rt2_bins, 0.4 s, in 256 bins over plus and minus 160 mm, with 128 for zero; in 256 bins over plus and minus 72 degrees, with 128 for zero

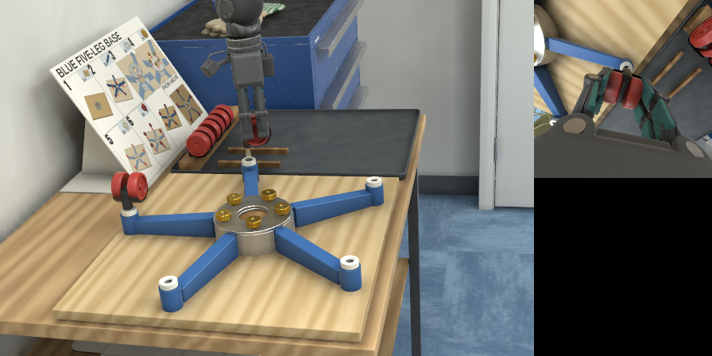R 770 -297 136, -1 2 -100, 21 -98 -2, 47. Base. Camera 481 1058 657, 18 -89 -42, -98 -15 -10

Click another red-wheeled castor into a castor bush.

0 128 128 120 128 128 128 169 128 128 128
